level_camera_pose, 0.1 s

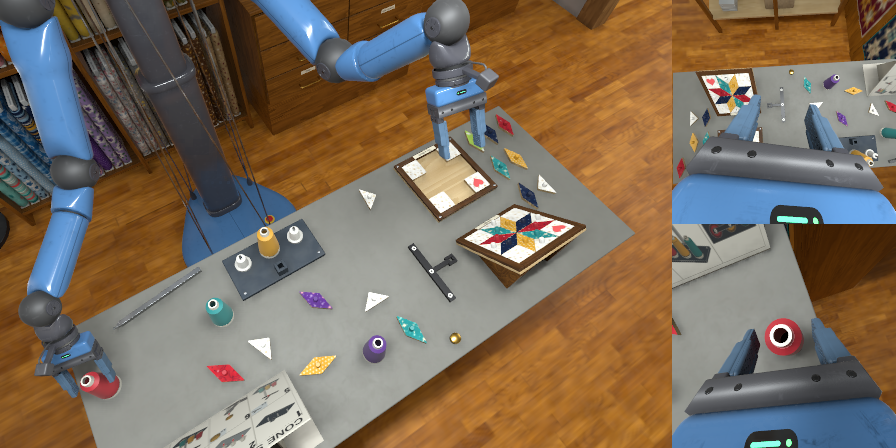R -561 1039 129, 24 80 -56, -92 0 -39, 74. L 252 631 512, 27 81 -53, -94 10 -33, 63. Base. Camera 2005, 1 88 47, 100 -1 0
R360760282524580444408500461074 L563658378527581447406510467063 B500500500

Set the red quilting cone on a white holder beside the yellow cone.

R360760282523580445408499461067
